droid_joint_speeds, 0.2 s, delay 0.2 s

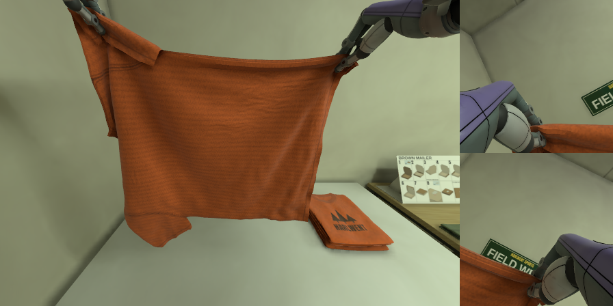R joints 102 58 -38 111 -123 74 -138, 491 -243 1517, 72 18 -67, 68 1 74, 0, tips 15 40 124, 21 49 125, 5 48 126, -12 47 122. L joints 124 54 -54 97 58 -78 41, 493 263 1588, 74 -7 -67, -68 -5 -74, 0, tips 14 -37 125, 21 -49 125, 3 -48 126, -13 -47 121. Torso joints 533. Base. Head 0 23. Camera 103 0 1465, 92 0 -39, 0 -100 0

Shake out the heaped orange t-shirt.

[0.60, -0.61, -0.20, -1.12, -0.08, 0.06, -0.54, 1.00, 0.000, 0.000, 0.000, 0.000, 0.000, 0.000, 0.000, 0.000, 0.000, 0.000, 0.000, 0.000, 0.47, -0.72, -0.19, -1.37, -0.07, 0.13, -0.56, 1.00, 0.000, 0.000, 0.000, 0.000, 0.000, 0.000, 0.000, 0.000, 0.000, 0.000, 0.000, 0.000, 0.002, 0.000, 0.000, 0.00, 0.00, 0.00]
